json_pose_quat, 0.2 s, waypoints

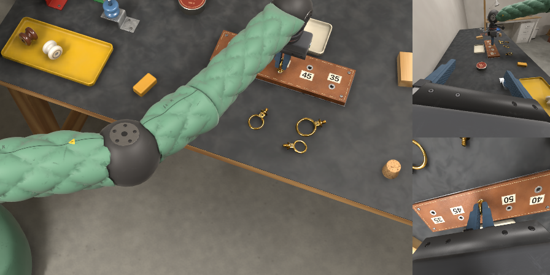R 1053 -309 49, 0 0 -100, -59 81 0, 7. L 827 211 233, 54 -80 -24, -83 -48 -29, 110. Camera 454 -925 1301, 24 39 -89, 84 -54 -1
{"right": {"position": [1.053, -0.309, 0.049], "rotation": [0.001, -0.310, 0.951, 0.001], "gripper": 0.007}, "left": {"position": [0.827, 0.211, 0.233], "rotation": [0.204, 0.634, -0.469, 0.580], "gripper": 0.110}}

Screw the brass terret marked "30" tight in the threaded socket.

{"right": {"rotation": [0.001, -0.299, 0.954, 0.002], "gripper": 0.040}, "left": {"position": [0.828, 0.211, 0.233]}}
